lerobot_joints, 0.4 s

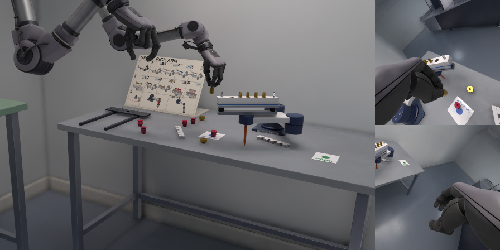R joints 13 16 128 15 -102 10, 480 -320 408, 1 0 -100, 100 -1 1, 32, tips 15 23 124, 23 71 125, 5 71 125, -11 40 66, -27 37 59. L joints 25 4 80 25 -76 -35, 601 242 237, -1 0 -100, -82 57 0, 2, tips 15 -38 124, 21 -52 124, 5 -57 126, -12 -43 55, -28 -40 51. Torso joints 634. Base. Camera 851 -1479 564, -19 94 -28, 98 21 3
{"right_j1.pos": 13.4, "right_j2.pos": 16.3, "right_j3.pos": 127.5, "right_j4.pos": 15.1, "right_j5.pos": -102.3, "right_j6.pos": 10.5, "right_grip.pos": 34, "right_thumb_x.pos": 14.9, "right_thumb_y.pos": 23.3, "right_thumb_z.pos": 123.9, "right_index_x.pos": 22.6, "right_index_y.pos": 70.9, "right_index_z.pos": 124.8, "right_middle_x.pos": 5.0, "right_middle_y.pos": 70.6, "right_middle_z.pos": 125.0, "right_ring_x.pos": -11.3, "right_ring_y.pos": 39.9, "right_ring_z.pos": 65.8, "right_little_x.pos": -27.0, "right_little_y.pos": 37.3, "right_little_z.pos": 59.2, "left_j1.pos": 25.5, "left_j2.pos": 4.4, "left_j3.pos": 80.3, "left_j4.pos": 25.4, "left_j5.pos": -75.6, "left_j6.pos": -35.4, "left_grip.pos": 2, "left_thumb_x.pos": 15.3, "left_thumb_y.pos": -37.5, "left_thumb_z.pos": 124.3, "left_index_x.pos": 20.9, "left_index_y.pos": -52.0, "left_index_z.pos": 124.3, "left_middle_x.pos": 5.0, "left_middle_y.pos": -57.1, "left_middle_z.pos": 125.7, "left_ring_x.pos": -11.8, "left_ring_y.pos": -42.6, "left_ring_z.pos": 55.4, "left_little_x.pos": -27.8, "left_little_y.pos": -40.3, "left_little_z.pos": 50.7, "t1.pos": 633.7, "forward.pos": 0.0, "left.pos": 0.0, "turn_left.pos": 0.0}

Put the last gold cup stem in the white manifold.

{"right_j1.pos": 13.3, "right_j2.pos": 16.4, "right_j3.pos": 127.6, "right_j4.pos": 15.3, "right_j5.pos": -102.3, "right_j6.pos": 10.6, "right_grip.pos": 34, "right_thumb_x.pos": 14.9, "right_thumb_y.pos": 22.8, "right_thumb_z.pos": 123.9, "right_index_x.pos": 22.8, "right_index_y.pos": 70.1, "right_index_z.pos": 124.8, "right_middle_x.pos": 5.0, "right_middle_y.pos": 70.8, "right_middle_z.pos": 125.0, "right_ring_x.pos": -11.5, "right_ring_y.pos": 40.5, "right_ring_z.pos": 65.2, "right_little_x.pos": -27.1, "right_little_y.pos": 37.5, "right_little_z.pos": 59.1, "left_j1.pos": 38.6, "left_j2.pos": -4.5, "left_j3.pos": 63.4, "left_j4.pos": 16.6, "left_j5.pos": -71.0, "left_j6.pos": -34.2, "left_grip.pos": 0, "left_thumb_x.pos": 14.3, "left_thumb_y.pos": -47.5, "left_thumb_z.pos": 121.3, "left_index_x.pos": 20.9, "left_index_y.pos": -51.8, "left_index_z.pos": 124.9, "left_middle_x.pos": 5.0, "left_middle_y.pos": -48.1, "left_middle_z.pos": 121.7, "left_ring_x.pos": -11.6, "left_ring_y.pos": -42.3, "left_ring_z.pos": 56.2, "left_little_x.pos": -27.6, "left_little_y.pos": -40.3, "left_little_z.pos": 50.6, "t1.pos": 633.7, "forward.pos": 0.2, "left.pos": 0.0, "turn_left.pos": 0.0}
